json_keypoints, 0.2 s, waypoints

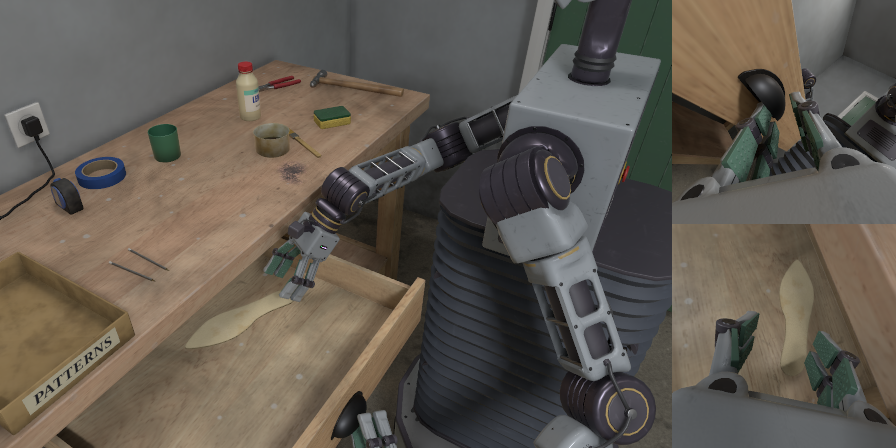R 457 347 84, 32 54 -78, 86 -50 0, 72. L 155 524 37, 69 -63 36, -48 -1 88, 27. Camera -75 995 845, 43 -68 -59, -85 -53 0
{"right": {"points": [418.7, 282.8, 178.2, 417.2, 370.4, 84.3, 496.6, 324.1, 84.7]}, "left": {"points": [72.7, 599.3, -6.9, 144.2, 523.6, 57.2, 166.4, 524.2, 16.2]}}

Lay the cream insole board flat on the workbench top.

{"right": {"points": [418.0, 282.2, 179.0, 416.5, 370.0, 85.1, 495.8, 323.6, 85.6]}, "left": {"points": [66.1, 601.7, -0.3, 140.7, 524.9, 56.2, 155.5, 525.2, 27.9]}}
